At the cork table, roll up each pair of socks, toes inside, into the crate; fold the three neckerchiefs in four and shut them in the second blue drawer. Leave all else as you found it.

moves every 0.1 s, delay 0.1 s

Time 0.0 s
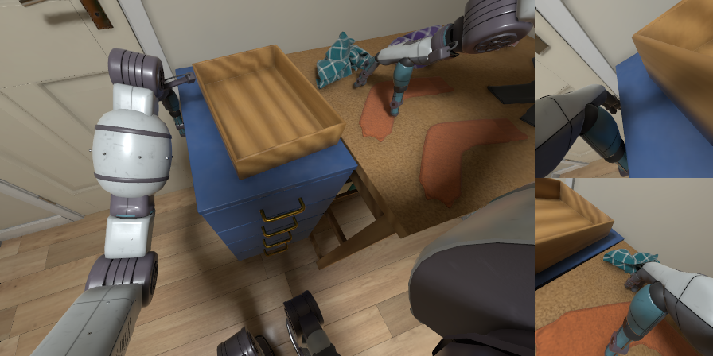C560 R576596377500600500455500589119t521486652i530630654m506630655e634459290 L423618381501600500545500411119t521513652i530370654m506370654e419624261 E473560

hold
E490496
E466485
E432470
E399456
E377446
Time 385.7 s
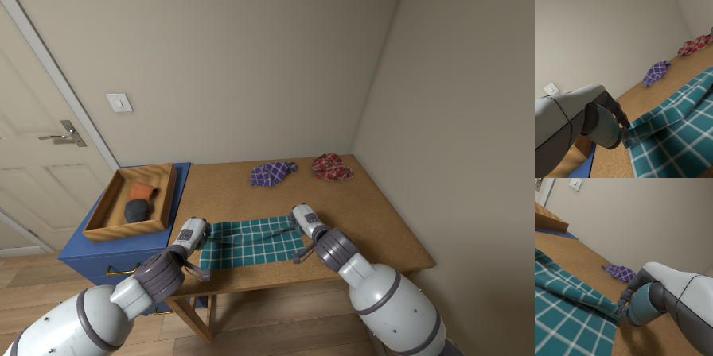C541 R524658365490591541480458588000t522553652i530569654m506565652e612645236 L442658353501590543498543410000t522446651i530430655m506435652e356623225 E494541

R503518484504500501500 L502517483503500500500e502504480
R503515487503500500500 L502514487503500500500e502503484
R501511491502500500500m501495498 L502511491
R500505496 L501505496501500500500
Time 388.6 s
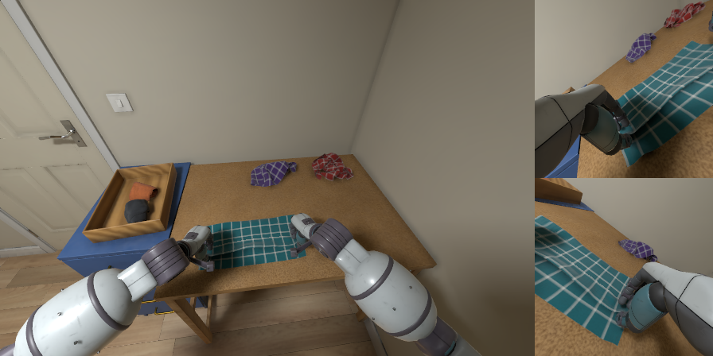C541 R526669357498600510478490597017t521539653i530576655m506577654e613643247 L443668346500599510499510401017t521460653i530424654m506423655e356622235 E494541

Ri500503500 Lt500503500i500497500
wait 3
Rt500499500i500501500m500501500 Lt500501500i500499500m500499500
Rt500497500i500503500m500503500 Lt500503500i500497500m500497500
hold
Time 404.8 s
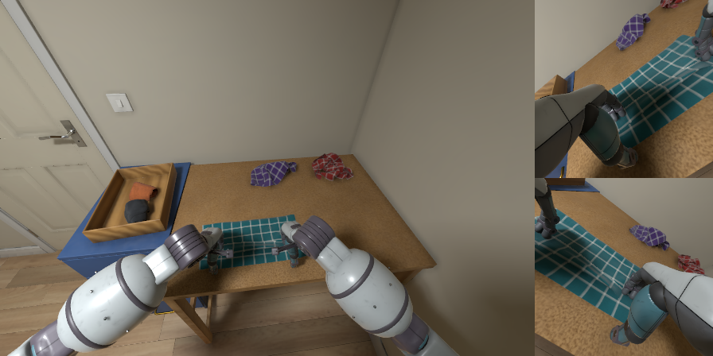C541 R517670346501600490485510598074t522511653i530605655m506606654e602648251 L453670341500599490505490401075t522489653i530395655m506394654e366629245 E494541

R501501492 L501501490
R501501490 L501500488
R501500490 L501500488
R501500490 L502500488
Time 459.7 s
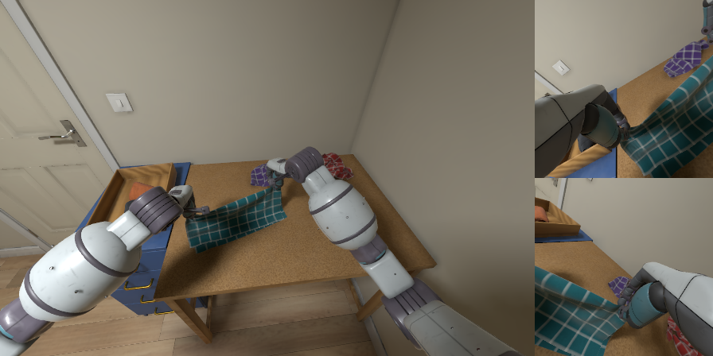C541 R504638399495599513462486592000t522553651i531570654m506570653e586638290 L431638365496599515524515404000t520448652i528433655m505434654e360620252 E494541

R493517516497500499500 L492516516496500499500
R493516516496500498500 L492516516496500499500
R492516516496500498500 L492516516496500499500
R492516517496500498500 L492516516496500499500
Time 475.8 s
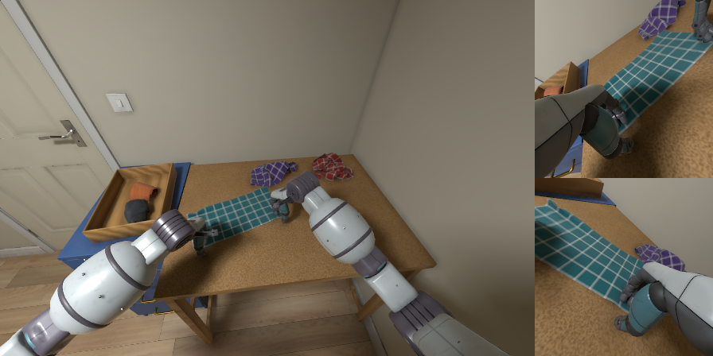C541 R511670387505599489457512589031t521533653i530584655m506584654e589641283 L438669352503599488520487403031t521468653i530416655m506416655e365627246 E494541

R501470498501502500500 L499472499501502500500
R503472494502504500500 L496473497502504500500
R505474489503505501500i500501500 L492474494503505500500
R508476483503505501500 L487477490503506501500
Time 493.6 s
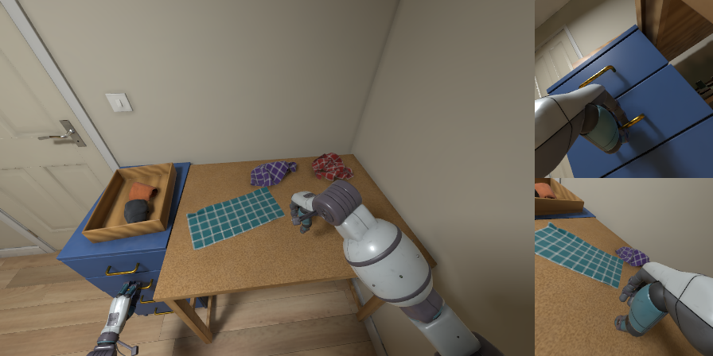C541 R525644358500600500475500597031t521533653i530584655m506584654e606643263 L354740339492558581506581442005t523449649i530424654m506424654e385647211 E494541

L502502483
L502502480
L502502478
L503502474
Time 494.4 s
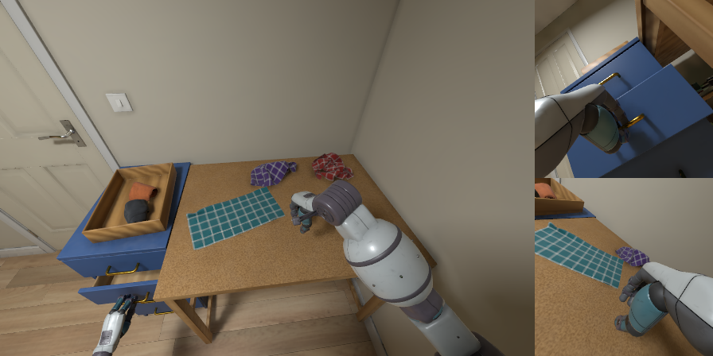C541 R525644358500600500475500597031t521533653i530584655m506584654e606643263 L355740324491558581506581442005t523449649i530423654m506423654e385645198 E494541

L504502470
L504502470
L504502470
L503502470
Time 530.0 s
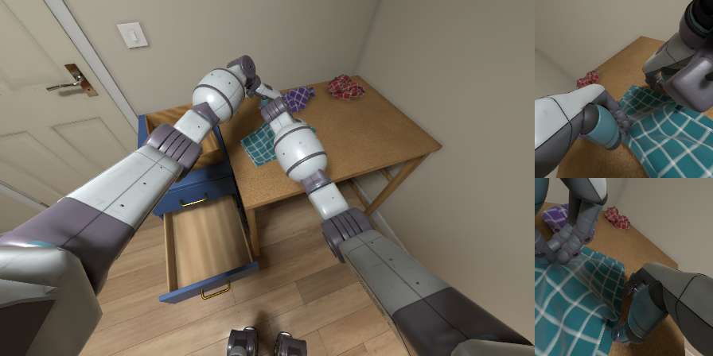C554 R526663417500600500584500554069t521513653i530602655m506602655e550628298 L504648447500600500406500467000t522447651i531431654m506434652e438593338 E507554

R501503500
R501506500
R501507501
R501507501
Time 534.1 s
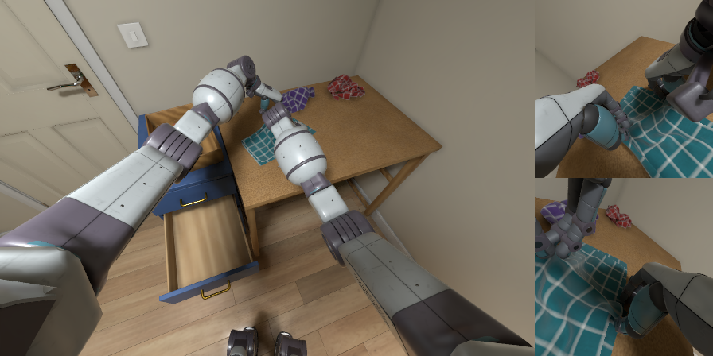C554 R527667418500600501584500554039t522529653i530587654m505591654e549629297 L504648447500600500406500467000t522447651i531431654m506434652e438593338 E507554

Rt500491501i500506501
Rt500493501
Rt500500501i500502500
Rt501508499i500497500m500498500
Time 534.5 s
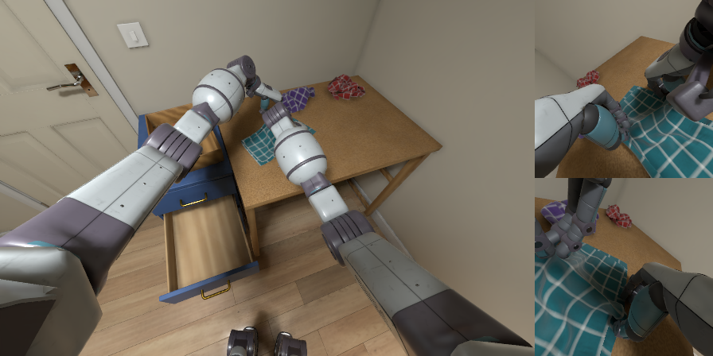C554 R527667418499600501584500554050t521521653i530592654m506592654e550629297 L504648447500600500406500467000t522447651i531431654m506434652e438593338 E507554

R501504500t501516498i500493499m500496499
Rt502522496i500488498m500494499
Rt502523495i500484497m500493498
R499503499t501516496m500493499
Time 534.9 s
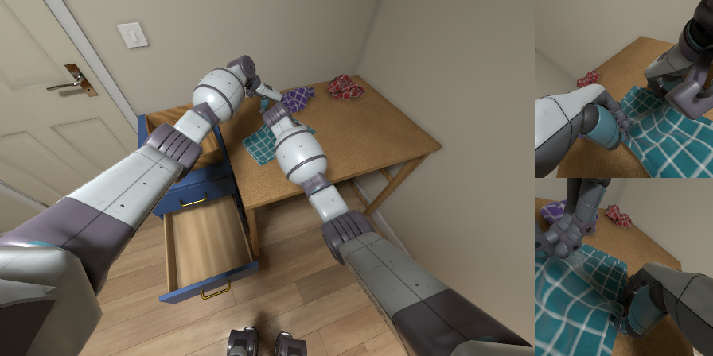C554 R527668418499600501584500554034t522534652i530589654m506589653e550629297 L504648447500600500406500467000t522447651i531431654m506434652e438593338 E507554

Rt501512497i500489498m501493499
R499502499t500504500m500495500
Rt499498502i500498501
R500503500t499494503i500502502m500498501
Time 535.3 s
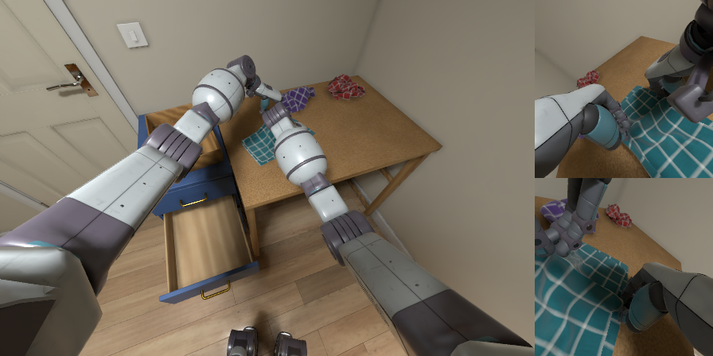C554 R527668418500600501584500554006t524551648i530574651m506581652e549629297 L504648447500600500406500467000t522447651i531431654m506434652e438593338 E507554

Rt499493503i500503502
Rt499494502m500499501
Rt499494502
Rt499492502i500505502m500501501
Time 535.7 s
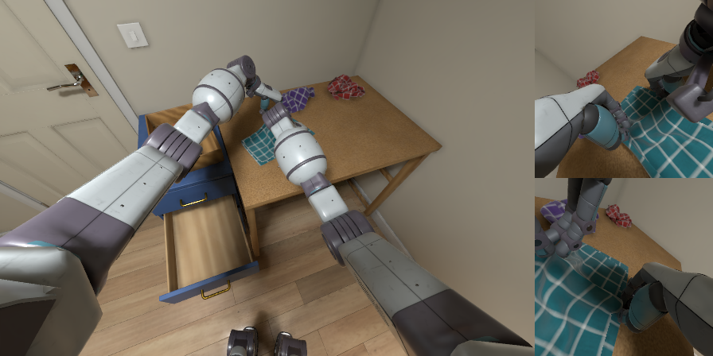C554 R527668418500600501584500554010t523546651i530574653m506580653e549629297 L504648447500600500406500467000t522447651i531431654m506434652e438593338 E507554

Rt499489503i500507502m500502501
Rt499488503i500508502m500503501
R500503500t499488502i500509502m500503501
Rt499487502i500509502
Rt499486502i500509502m500502501
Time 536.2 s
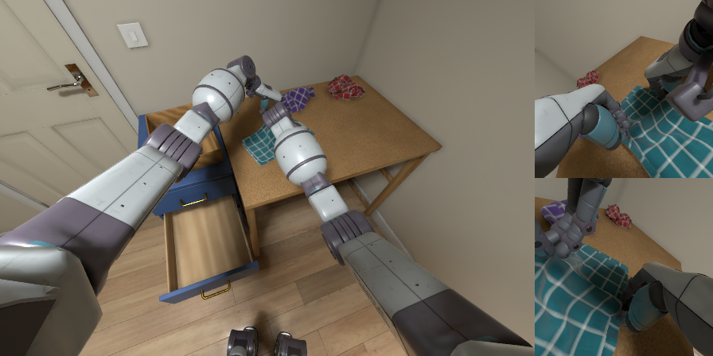C554 R527668418499600501584500554017t522542652i530577654m506581654e549629297 L504648447500600500406500467000t522447651i531431654m506434652e438593338 E507554

Rt499489502i501509502
Rt500498501i500503501
R501503500t500506499i500498499m500498499
Rt501512498i500494499m500496499
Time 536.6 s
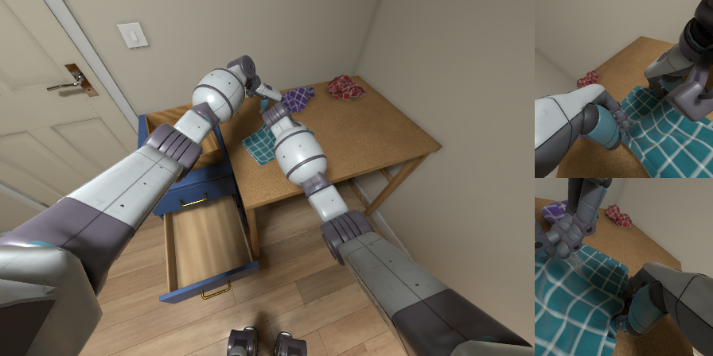C554 R527667418499600501584500554030t521532654i530582655m506583655e549629297 L504648447500600500406500467000t522447651i531431654m506434652e438593338 E507554

Rt501516496i500491498m500495498
Rt502521494i500489497m500494498
Rt502521493i500488496m500494498
Rt502515495i500490496m500494498
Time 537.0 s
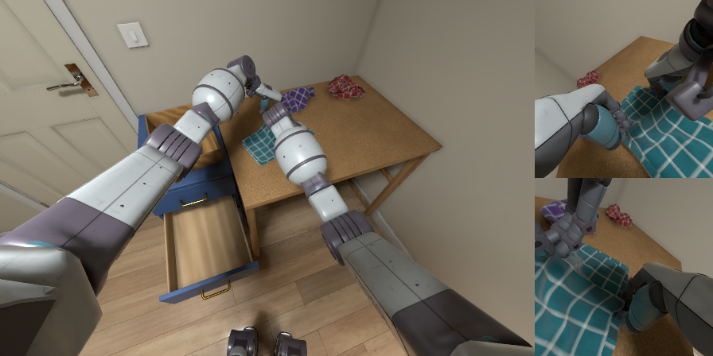C554 R527668418499600500584501554009t522546650i530574653m506578653e549629297 L504648447500600500406500467000t522447651i531431654m506434652e438593338 E507554

R500501500i500493498
R500502499t501507498m500497499
R500503499i499493498m500498500
R500504500t501505499
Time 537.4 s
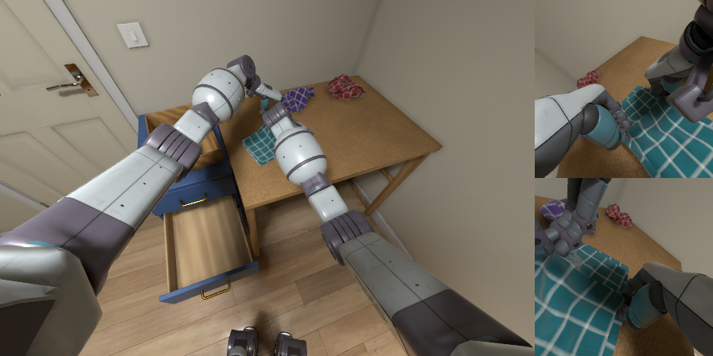C554 R527668418499600501584500554000t523556648i530569652m506572651e549629297 L504648447500600500406500467000t522447651i531431654m506434652e438593338 E507554

Rt501503500i499494499m500499501
Rt501501500i500496499m500500501
R500504499t501500501i500497500
R500504499t500498501i500499500m500501501
Rt500495502i500501501m500502501
Rt500495502
Rt500494502i500502501m500502501
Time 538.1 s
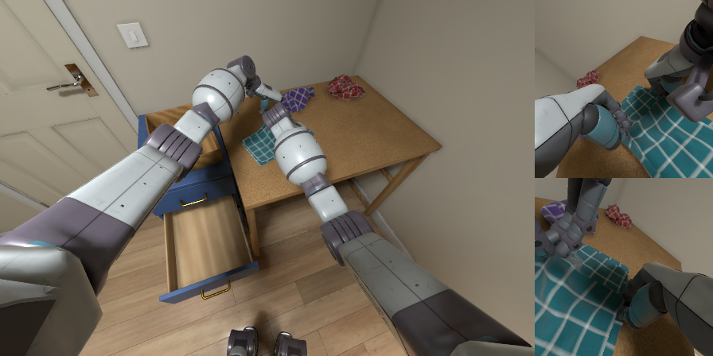C554 R527668418499600501584500554000t522552650i529568653m506572653e549629297 L504648447500600500406500467000t522447651i531431654m506434652e438593338 E507554

Rt500494502i500503501
Rt500493502m500501501
Ri500504501
R500502500t500493502m500501501
R500499500499500499500t500493502i500504502m500502501e505497504
R500496500t500490503i500506502m500504501e507496505
R501493500499499499500t500491502i500506501
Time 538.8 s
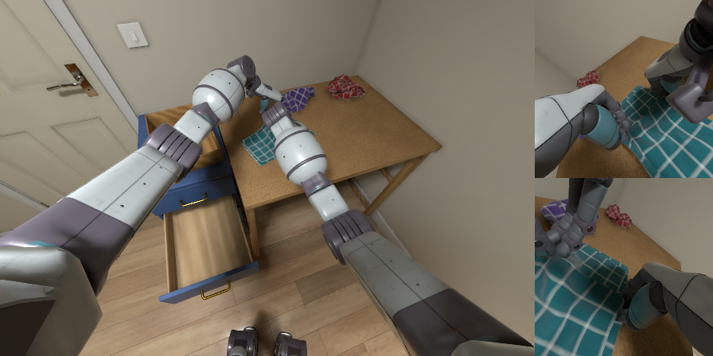C554 R527667418500600500584500554007t521546652i530572654m506574654e550629297 L504648447500600500406500467000t522447651i531431654m506434652e438593337 E507554

R501492500499499500500m500503500
R500493500499498500500t500495500i500505500m500504500
R499495500500498500500t500499500i500501500m500501500
R500496501500498500500t500496500i500504500m500504500
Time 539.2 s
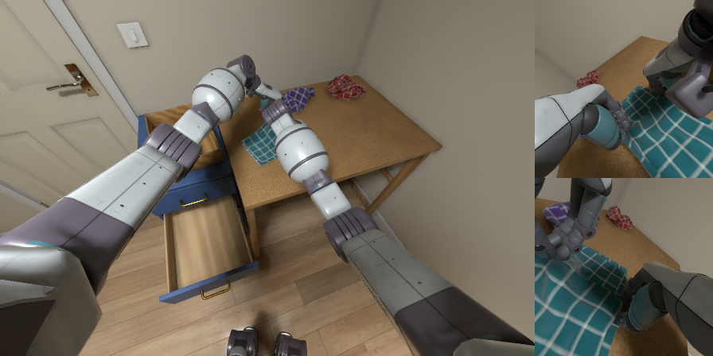C554 R527664418501600499583500556020t521538653i530579655m506578654e551628298 L504648447500600500406500467000t522447651i531431654m506434652e438593338 E507554

R500497501500498500500t500498500i500501500m500502500
R500497501500498500500t500495500i500505500m500505500
R499498500500498500500t500498500i500501500m500501500
R499498500500498500500t500496500i500504500m500504500
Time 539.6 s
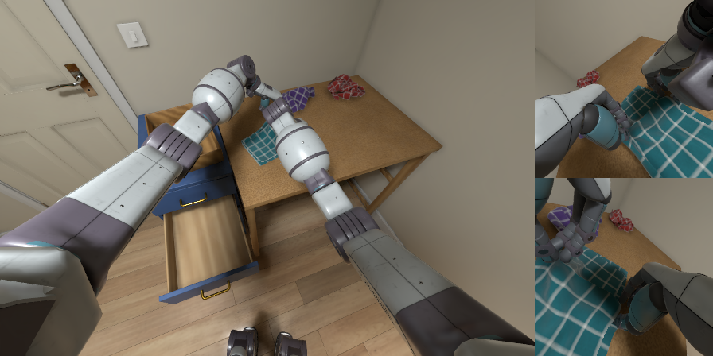C554 R527663418501600499581500558027t521534653i530582655m506582654e552628298 L504648447500600500406500467000t522447651i531431654m506434652e438593337 E507554

R499498501500497500500t500498500i500502500m500501500
R499498502500497500500t500495500i500505500m500505500
R497499504500496500500t500498500i500502500m500501500
R494499508500495500500t500496500i500504500m500505500
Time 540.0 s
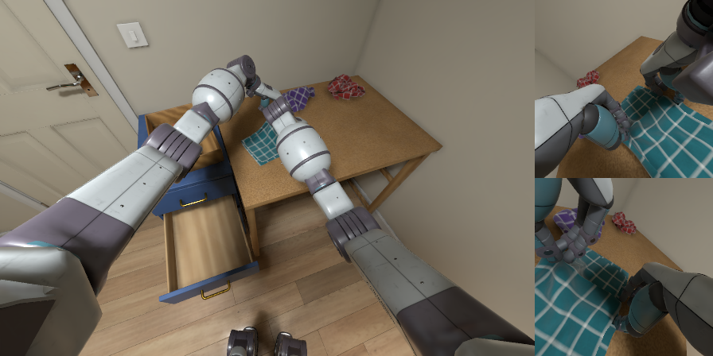C554 R526662419501600499579500561034t521531653i530585655m506585654e553627298 L504648447500600500406500467000t522447651i531431654m506434652e438593337 E507554

R492499511500494501500t500499500i500501500m500501500
R492499511500494501500t501495500i500504500m500505500
R494503508500495500500t501498500i500501500m500501500
R497507505t500495500i500504500m500504500
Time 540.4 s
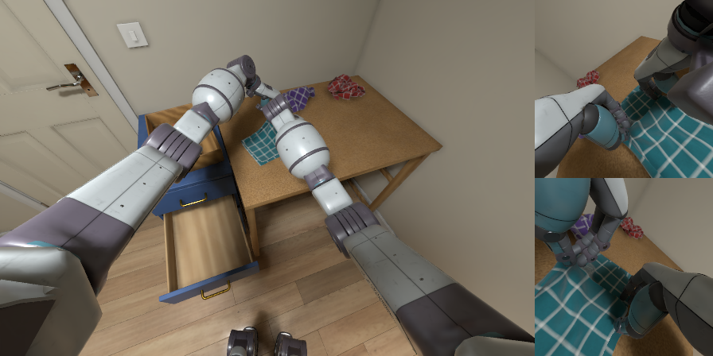C554 R524662423500600499574500568041t521527653i530589655m506589655e552626300 L504648447500600500406500467000t522447651i531431654m506434652e438593337 E507554

R499511502t500499500i500501500m500501500
R500511501t500498500i500502500m500502500
R500507500i500501500
R500503500
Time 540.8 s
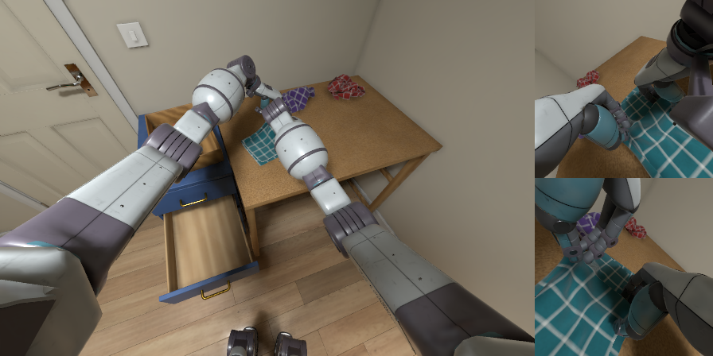C554 R523666424501600499573500569045t521525653i530591655m506591655e551625301 L504648447500600500406500467000t522447651i531431654m506434652e438593337 E507554

hold
hold
R499500501t500501500i500499500m500499500
R499500503t500502500i500498500m500498500
R498500504501500501500t500503500m500499500
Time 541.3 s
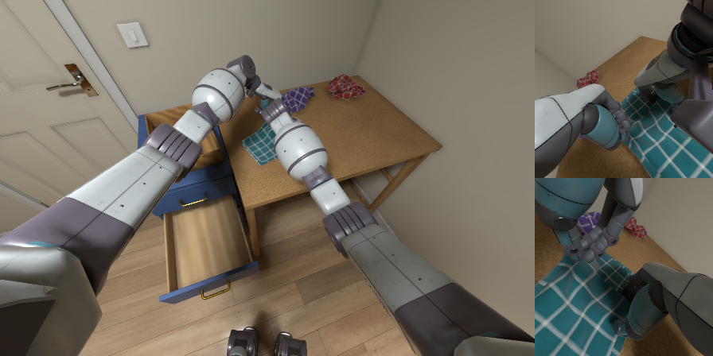C554 R523666424501600499573500569046t521525653i530591655m506591655e551625301 L504648447500600500406500467000t522447651i531431654m506434652e438593337 E507554

R498499503t500507499i500496499m500498499
Rt500501500i500499500m500499500
Rm500499500
hold
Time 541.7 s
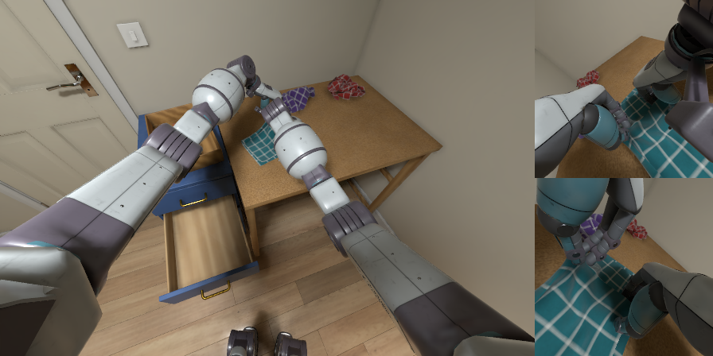C554 R522666425500600500573500569040t521529653i530589655m506589654e551625301 L504648447500600500406500467000t522447651i531431654m506434652e438593337 E507554

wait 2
Rt500502500i500497500m500497500
Rt500504500m500499500
Rt500501500i500498500m500499500
Rt500502500i500498500m500499500
Rt500507499i500495499m500497500
Rt500503500i500497500
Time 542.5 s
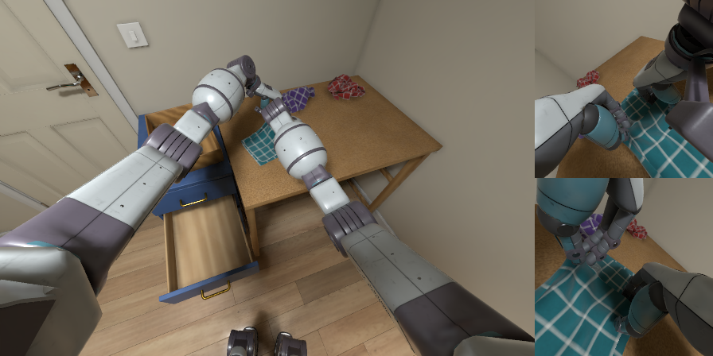C554 R522666425500600500573500569036t521530653i530586655m506587654e551625301 L504648447500600500406500467000t522447651i531431654m506434652e438593337 E507554

Rt500503500i500498500m500499500
Rt501507498i500495499m500497499
Rt500501500i500498500m500497500
Rt500501500m500499500
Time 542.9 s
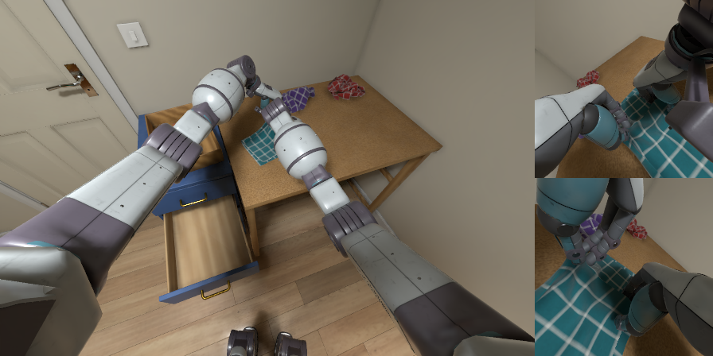C554 R522666425500600500573500569028t522535653i530582654m506585654e551625301 L504648447500600500406500467000t522447651i531431654m506434652e438593337 E507554

Rt500504500i500497500m500499500
Rt501512497i500492498m500496499
Rt501519494i500487496m500493498
Rt501516495i500489497m500493498
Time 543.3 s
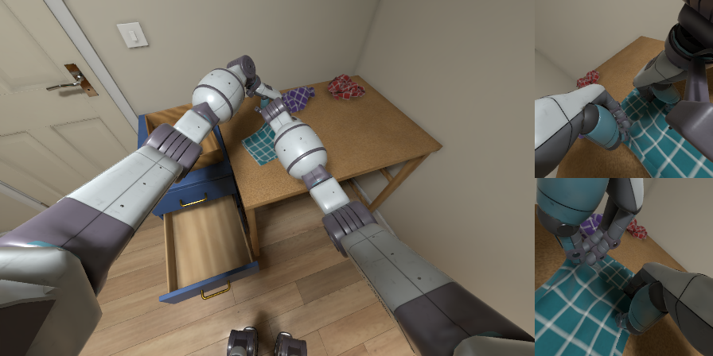C554 R522666425500600500573500569019t522540652i530577654m506582654e551625301 L504648447500600500406500467000t522447651i531431654m506434652e438593337 E507554

Rt501514495i500491497m500494498
Rt501511497i500492498
Rt501511496i500491497m500496499
Rt501511496i500490497m500496499
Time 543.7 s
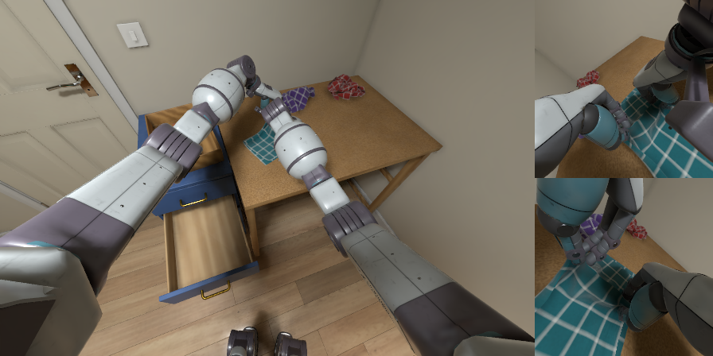C554 R522666425500600500573500569001t523552649i530571652m506575652e551625301 L504648447500600500406500467000t522447651i531431654m506434652e438593337 E507554

Rt501512496i499489497m501495500
Ri499489496m501496499
Rt501513495i499488496m500496499
Rt501514495i500487496m500495499
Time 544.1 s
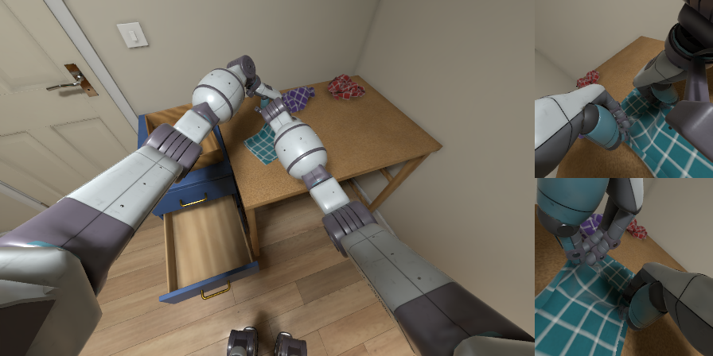C554 R522666425500600500573500569000t523552650i529571653m506573652e551625301 L504648447500600500406500467000t522447651i531431654m506434652e438593337 E507554

hold
Rt501515495i500487495
Rt501516494i499486495m500495498
hold
Rt501516494i499485495
Ri500485494m500495498
Rt502517493
Ri500484494m501495498
hold
